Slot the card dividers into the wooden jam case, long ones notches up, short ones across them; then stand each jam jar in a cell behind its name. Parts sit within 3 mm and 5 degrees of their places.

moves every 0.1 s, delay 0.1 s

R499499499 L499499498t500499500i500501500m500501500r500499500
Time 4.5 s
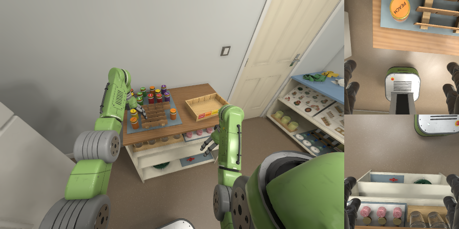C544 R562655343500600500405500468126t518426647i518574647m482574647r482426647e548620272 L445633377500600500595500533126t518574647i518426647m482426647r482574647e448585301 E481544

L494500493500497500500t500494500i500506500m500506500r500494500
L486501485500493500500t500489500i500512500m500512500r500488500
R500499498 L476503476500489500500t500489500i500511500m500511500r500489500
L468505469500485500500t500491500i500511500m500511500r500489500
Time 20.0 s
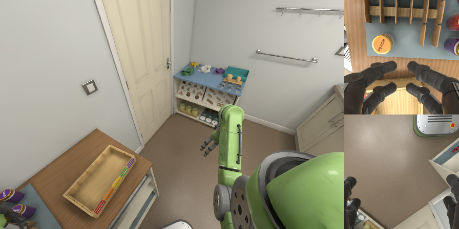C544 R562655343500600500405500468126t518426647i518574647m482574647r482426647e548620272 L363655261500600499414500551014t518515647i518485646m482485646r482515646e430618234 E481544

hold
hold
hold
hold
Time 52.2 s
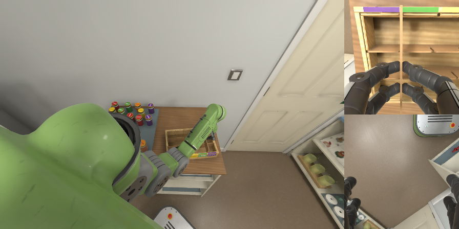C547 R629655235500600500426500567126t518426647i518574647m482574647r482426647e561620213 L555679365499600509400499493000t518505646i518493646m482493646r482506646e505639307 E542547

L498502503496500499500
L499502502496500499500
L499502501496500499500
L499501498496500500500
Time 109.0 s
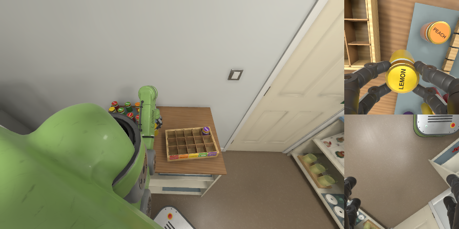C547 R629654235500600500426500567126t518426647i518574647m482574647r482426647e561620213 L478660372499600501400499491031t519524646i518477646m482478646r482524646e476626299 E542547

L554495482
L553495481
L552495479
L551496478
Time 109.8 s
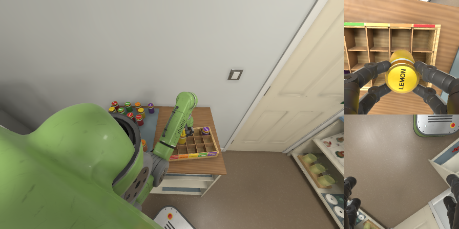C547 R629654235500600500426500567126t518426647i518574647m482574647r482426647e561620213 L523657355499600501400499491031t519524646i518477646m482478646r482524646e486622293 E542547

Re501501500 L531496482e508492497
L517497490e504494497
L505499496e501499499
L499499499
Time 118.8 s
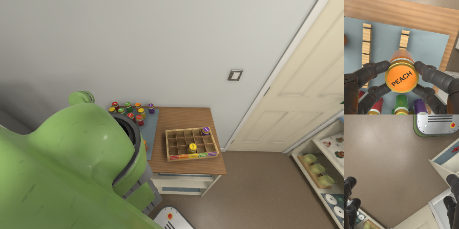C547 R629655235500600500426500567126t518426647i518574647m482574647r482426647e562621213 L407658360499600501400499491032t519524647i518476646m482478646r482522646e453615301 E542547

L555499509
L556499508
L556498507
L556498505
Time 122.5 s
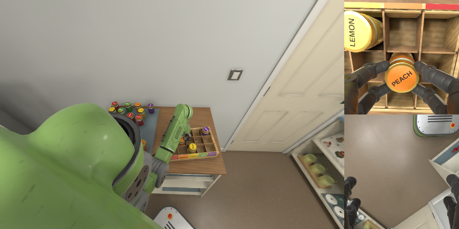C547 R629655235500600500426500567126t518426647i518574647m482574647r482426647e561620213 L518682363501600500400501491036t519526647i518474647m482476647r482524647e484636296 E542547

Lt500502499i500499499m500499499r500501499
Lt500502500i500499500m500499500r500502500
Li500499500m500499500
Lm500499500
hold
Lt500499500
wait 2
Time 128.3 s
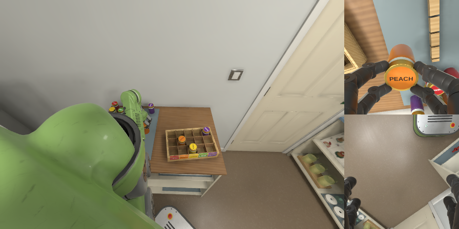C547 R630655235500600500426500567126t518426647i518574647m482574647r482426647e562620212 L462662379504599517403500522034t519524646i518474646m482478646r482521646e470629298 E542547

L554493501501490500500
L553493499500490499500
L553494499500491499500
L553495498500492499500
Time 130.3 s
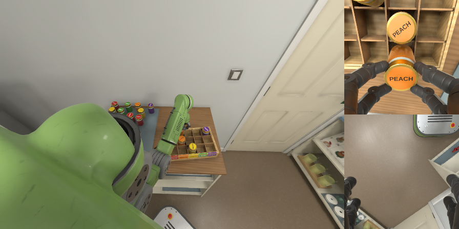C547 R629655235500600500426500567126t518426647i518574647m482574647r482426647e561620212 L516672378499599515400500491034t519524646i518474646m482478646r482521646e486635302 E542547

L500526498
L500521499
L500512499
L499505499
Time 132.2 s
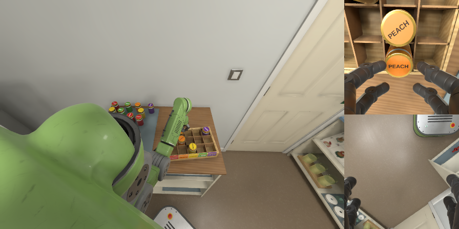C547 R629655235500600500426500567126t518426647i518574647m482574647r482426647e561620213 L511673381499599516401500489045t519530647i518469647m482471646r482528646e484635305 E542547

L454496529498493500500r500502500
L453500530499493500500e488490523
L453501529499493500500e487490524
L454501528499492500500e487490525
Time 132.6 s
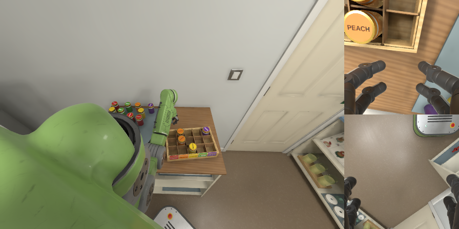C547 R629655235500600500426500567126t518426647i518574647m482574647r482426647e561620212 L491672394498599512402501479046t519531647i518469647m482469647r482531646e479631314 E542547

L455501528500492500500e486489525
L454500528500493501500
L455500527500493501500
L462500523500494500500
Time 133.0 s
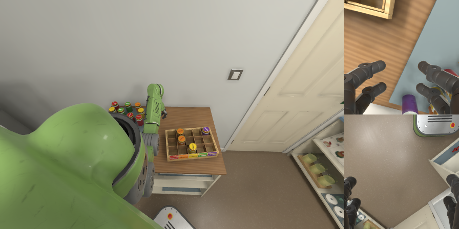C547 R629655235500600500426500567126t518426647i518574647m482574647r482426647e561620213 L472673406497599510405500468046t519531647i518469647m482469647r482531646e473625326 E542547

L471501518500496500500
L484500509
hold
hold
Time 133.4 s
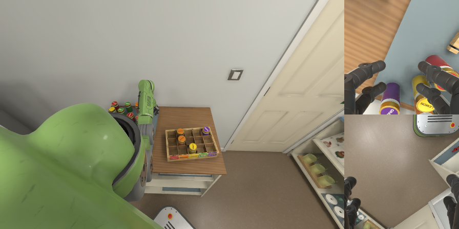C547 R629654235500600500426500567126t518426647i518574647m482574647r482426647e561620212 L462673412497600509407500464046t519531647i518469647m482469647r482531646e470622330 E542547

hold
hold
L500499500500499500500
B498502498
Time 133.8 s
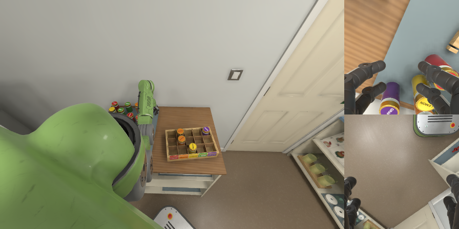C547 R629655235500600500426500567126t518426647i518574647m482574647r482426647e561620213 L462673413496599510407500463046t519531647i518469647m482469647r482531646e469622331 E542547

L500499499 B493509491
B487520482
B480531472
B474540465
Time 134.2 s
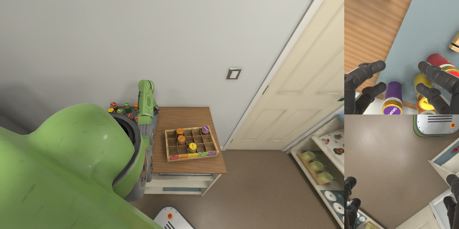C547 R628655235499600500426499567126t518426647i518574647m482574647r482426647e555620212 L460673413495599510407499463046t519531647i518469647m482469647r482531646e465622331 E542547

B469547458
B466551454
B464554451
B465555451
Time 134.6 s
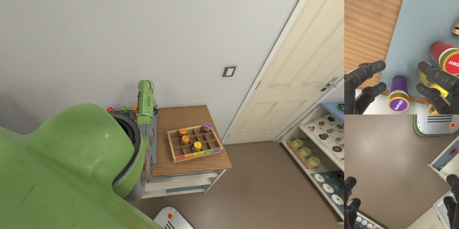C547 R629654235500600500426500567126t518426647i518574647m482574647r482426647e558620212 L462673413496599509407500463046t519531647i518469647m482469647r482531646e468622332 E542547

B466553452
B469548456
B473541462
B478534470
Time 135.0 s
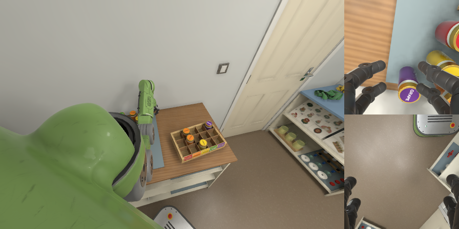C547 R630654235500600500426500567126t518426647i518574647m482574647r482426647e560620212 L462673413496600509407500463046t519531647i518469647m482469647r482531646e470622331 E542547

B483524478
B490513487
hold
hold
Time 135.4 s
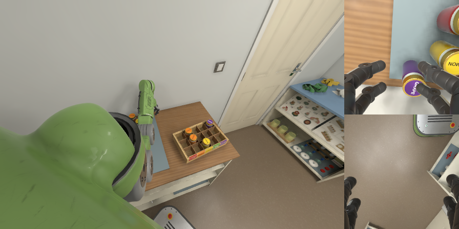C547 R631654235500600500426500567126t518426647i518574647m482574647r482426647e564620212 L463673412497600509407500463046t519531647i518469647m482469647r482531646e472622330 E542547

hold
hold
hold
hold
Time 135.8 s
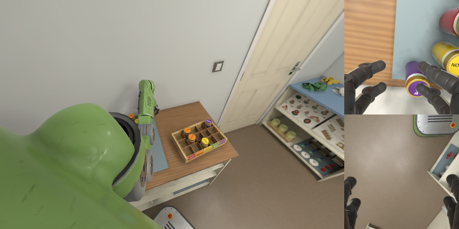C547 R629655235500600500425500567126t518426647i518574647m482574647r482426647e560620213 L461673413496599509407499463046t519531647i518469647m482469647r482531646e468622331 E542547

hold
hold
hold
hold
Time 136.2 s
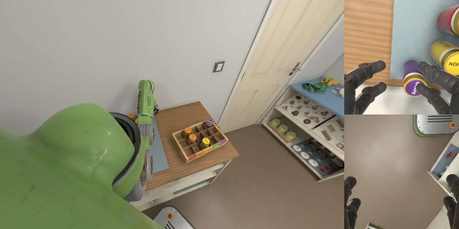C547 R630654235500600500426500567126t518426647i518574647m482574647r482426647e562620212 L462673413496599509407500463046t519531647i518469647m482469647r482531646e470622330 E542547

L489498508500498500500
L477497518500496499500
L472496523499496499500
L475497521499496500500
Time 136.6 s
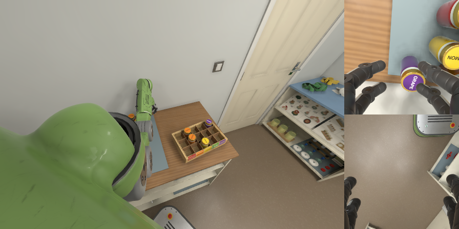C547 R629655235500600500426500567126t518426647i518574647m482574647r482426647e561620213 L456673418496600509409500459046t519531647i518469647m482469647r482531646e465616338 E542547

L485497512
hold
L500498498
L500498497501500500500
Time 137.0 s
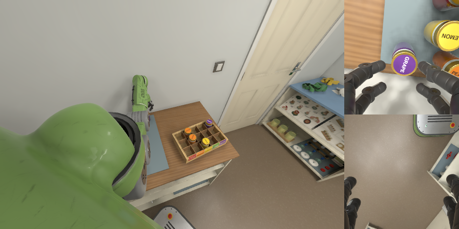C547 R630654235500600500426500567126t518426647i518574647m482574647r482426647e562620212 L451672422496600507410500457046t519531647i518469647m482469647r482531646e464613340 E542547

L500499498
L499504498
L498509498
L498511497
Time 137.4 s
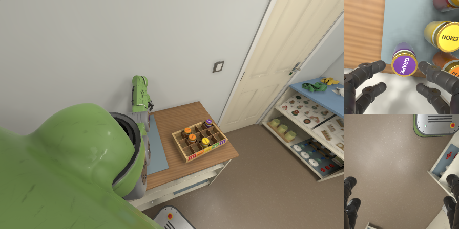C547 R629655235500600500426500567126t518426647i518574647m482574647r482426647e561620213 L450674422496600508410500457046t519531647i518469647m482469647r482531646e464614341 E542547

L499510497
L499509497501500500500
L500510498t500497500i500503500m500503500r500498500
L500510498t500495500i500505500m500505500r500496500
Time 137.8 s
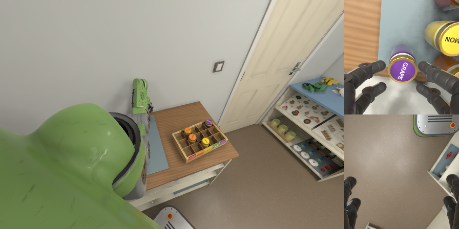C547 R629655235500600500426500567126t518426647i518574647m482574647r482426647e561620212 L450679421496600508410500457046t519531647i518469647m482469647r482531646e464616340 E542547

L500509499t500494500i500505500m500505500r500496500
L500506499t500494500i500505500m500505500r500496500
Lt499500500i500505500m500505500r500496500
L501500498i500501499m500505500r500496500
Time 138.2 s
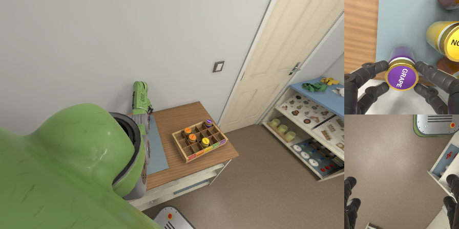C547 R629655235500600500426500567126t518426647i518574647m482574647r482426647e561620212 L450682422496600508410500457036t519526647i518474647m482475647r482526646e464616340 E542547

Lm500499500r500499500
L500500499t500491498i500509498m500507498r500492498
Lt500485496i500518495m500516495r500484495
L500498499t500482494i500522493m500522492r500479493
L500496498t500482493i500524491m500523491r500478492
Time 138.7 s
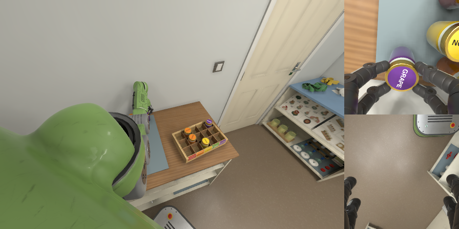C547 R629655235500600500426500567126t518426647i518574647m482574647r482426647e561620212 L450682422496600508410500457033t518525647i518476646m482477646r482524646e464616340 E542547

L500484499t500487496i500518495m500516495r500485496
L501470499
L507458497t500485495i500521493m500519493r500483494
L515454493t500483495i500523492m500521492r500480493
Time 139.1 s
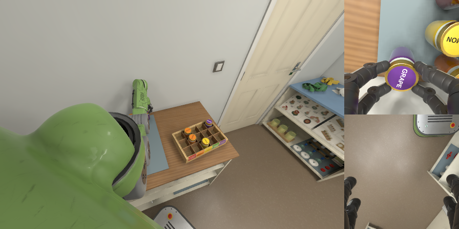C547 R629654235500600500426500567126t518426647i518574647m482574647r482426647e561620212 L450675421496600509410500457033t519524646i518476647m482477646r482523646e464615339 E542547

L529462490t499482494i500525491m500524491r500478492
L543477486
L550488484
L552492484m500523491
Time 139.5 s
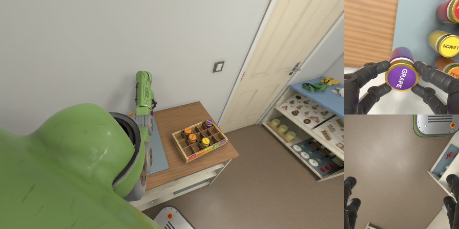C547 R629655235500600500426500567126t518426647i518574647m482574647r482426647e561620212 L464662417496600509410501457032t519524647i518476646m482478646r482523646e472616335 E542547

L552494484
L551494484
L551493484
L551493484
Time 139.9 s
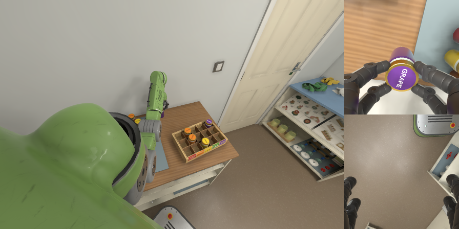C547 R629655235500600500426500567126t518426647i518574647m482574647r482426647e561620212 L486660411496600509410500457032t519524647i518476646m482478646r482523646e481618331 E542547

L551494483
L551493484
L551493484
L551493484
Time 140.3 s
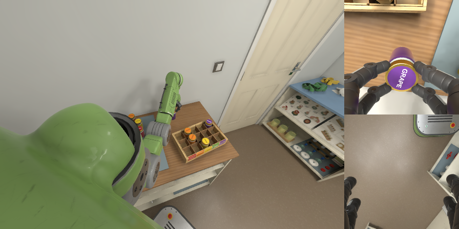C547 R629655235500600500426500567126t518426647i518574647m482574647r482426647e561620212 L508657405496600509410500457032t519524647i518476646m482478646r482523646e491618328 E542547

L550494484e523494497
L550494484e523493498
L550493484e524492499
L550493483e525491498
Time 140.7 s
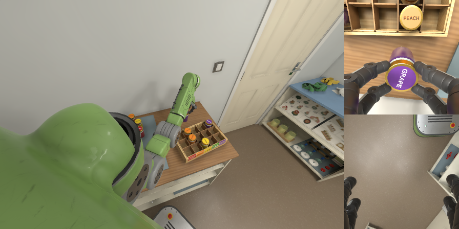C547 R629655235500600500426500567126t518426647i518574647m482574647r482426647e561620212 L530656399496600509410500457032t519524647i518476646m482478646r482523646e501616327 E542547

L550493484
L550494484
L550493484
L550493484
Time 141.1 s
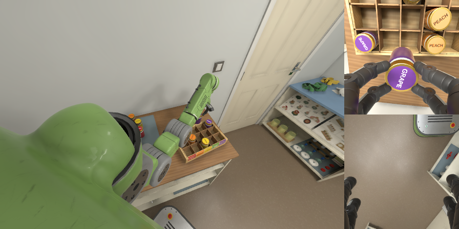C547 R629655235500600500426500567126t518426647i518574647m482574647r482426647e561620212 L551654393496600508410500457032t519524647i518476646m482478646r482523646e512611326 E542547

L550495484
L547498485
L536505488
L523512492
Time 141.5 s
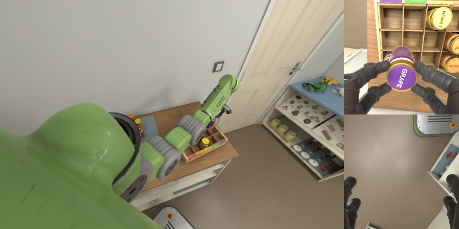C547 R629655235500600500426500567126t518426647i518574647m482574647r482426647e560620212 L572653386495600508410499457032t519524647i518476646m482478646r482523646e523606326 E542547

L510510496
hold
hold
hold
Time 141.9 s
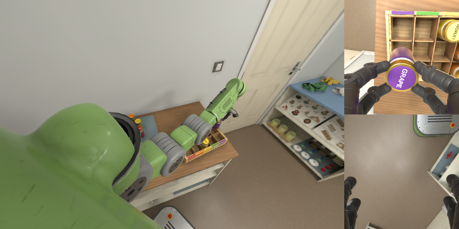C547 R629655235500600500426500567126t518426647i518574647m482574647r482426647e560620212 L577657385496600508410500457032t519524647i518476646m482478646r482523646e525606326 E542547

L498498499
L499498499500500499500
L499503500
L498511501499500499500
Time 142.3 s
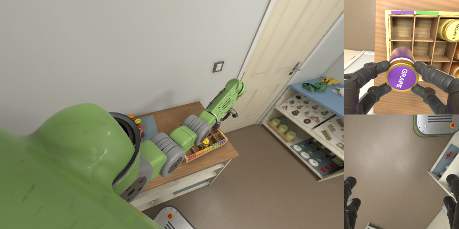C547 R629655235500600500426500567126t518426647i518574647m482574647r482426647e560620212 L577657385497600508410501457032t519524647i518476646m482478646r482523646e525606326 E542547

L498519501499500499500
L498524500
L498526499
L498525499
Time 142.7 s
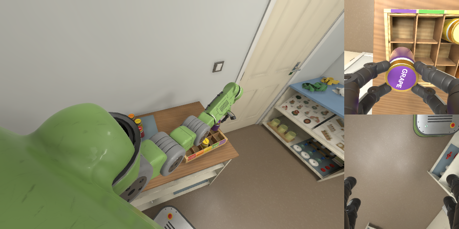C547 R629655235500600500426500567126t518426647i518574647m482574647r482426647e560620212 L577666386497600507410501457032t519524647i518476646m482478646r482523646e524609326 E542547

L499524499
L499525499
L499522499
L498516499
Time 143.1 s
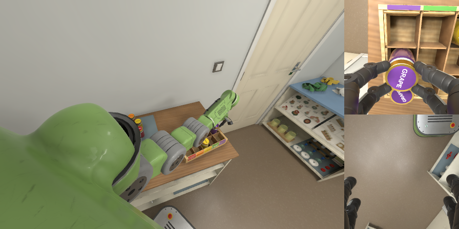C547 R629655235500600500426500567126t518426647i518574647m482574647r482426647e560620212 L577678386497600507410501457032t519524647i518476646m482478646r482523646e524611326 E542547

L499507499
L498502498
Lt500491497i500513496m500512496r500489496
L498499499t500499500i500501500m500501500r500499500
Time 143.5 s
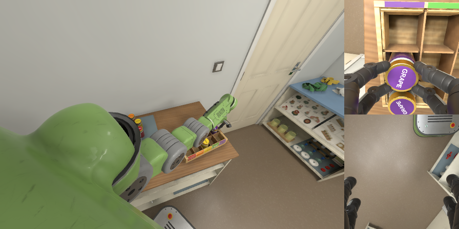C547 R629655235500600500426500567126t518426647i518574647m482574647r482426647e560620212 L577681386498600507410501457032t519524647i518476646m482478646r482523646e524612326 E542547

Lt500501500i500499500m500499500r500501500
Lt500501500i500499500m500499500r500501500
Lt500502500i500499500m500498500r500501500
Li500498500r500502500
hold
